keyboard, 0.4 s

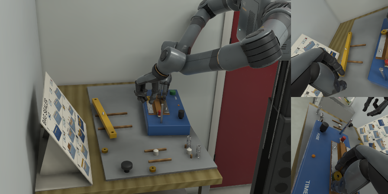R 111 747 1563, -1 100 1, -35 1 -94, 27, tips 17 25 124, 25 68 124, 6 69 124, -13 40 66. L 29 632 1282, 1 100 0, 84 -1 -55, 12, tips 16 -33 124, 25 -61 125, 6 -61 124, -13 -40 67. Base. Camera 840, 1 44 90, 100 -3 0

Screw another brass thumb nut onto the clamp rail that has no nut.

R> a1 r1 w1 q37
